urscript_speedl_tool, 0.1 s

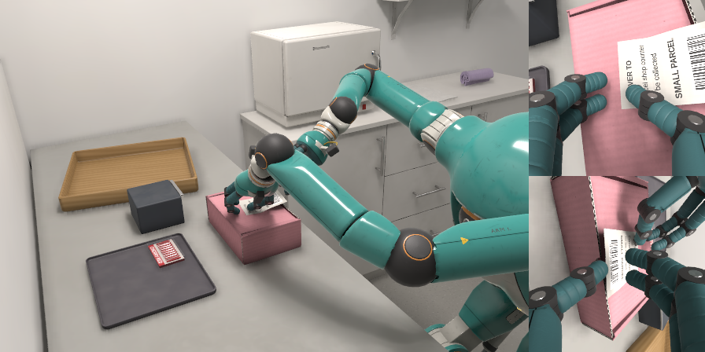R 23 490 1020, -64 56 -52, -55 -81 -21, 16, tips 0 -17 145, 12 16 147, -12 16 147. L -72 508 956, -31 76 57, 95 22 22, 17, tips 0 17 146, 12 -17 147, -12 -17 146. Base. Camera 598, -2 42 91, 100 5 0

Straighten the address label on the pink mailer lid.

speedl(in_tool([-0.007, -0.049, 0.037, -0.09, 0.16, 0.01]), a=5) # right
rq_move(223) # right
set_thumb([0.000, 0.000, 0.000]) # right
set_index([0.000, 0.000, 0.000]) # right
set_middle([0.000, 0.000, 0.000]) # right
speedl(in_tool([0.000, 0.000, 0.000, 0.00, 0.00, 0.00]), a=5) # left
rq_move(201) # left
set_thumb([0.000, 0.000, 0.000]) # left
set_index([0.000, 0.000, 0.000]) # left
set_middle([0.000, 0.000, 0.000]) # left
set_base([0.000, 0.000, 0.00])
